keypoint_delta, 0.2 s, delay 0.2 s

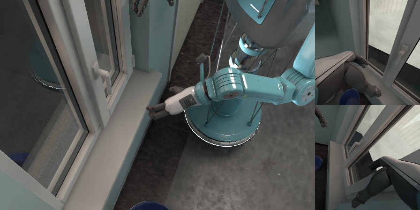R 17 772 775, 0 100 0, -92 0 -38, 96, tips 15 -12 123, 21 106 124, 4 106 125. L 41 845 469, -45 75 48, 70 -4 71, 82, tips 15 2 125, 21 -95 125, 4 -95 125. Camera 1935, 3 88 47, 100 -3 0

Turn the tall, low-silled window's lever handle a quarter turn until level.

R500500500 L466564531446452520469463502t500500500i500500500m500499500
